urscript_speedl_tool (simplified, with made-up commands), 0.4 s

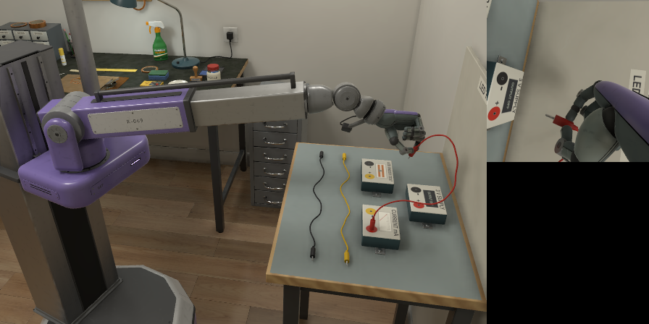R 421 611 1002, 42 60 -68, 87 -5 49, 0, tips 18 37 104, 21 58 103, 7 33 70, -8 28 65, -16 31 57. Base. Camera 800, -2 53 85, 100 3 0

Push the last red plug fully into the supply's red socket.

speedl(in_tool([0.056, 0.013, 0.133, -0.08, -0.48, -0.06]), a=5)
rq_move(255)
set_thumb([0.000, 0.000, 0.000])
set_index([0.000, 0.000, 0.000])
set_middle([0.000, 0.000, 0.000])
set_ring([0.000, 0.000, 0.000])
set_little([0.000, 0.000, 0.000])
set_base([0.000, 0.000, 0.000])
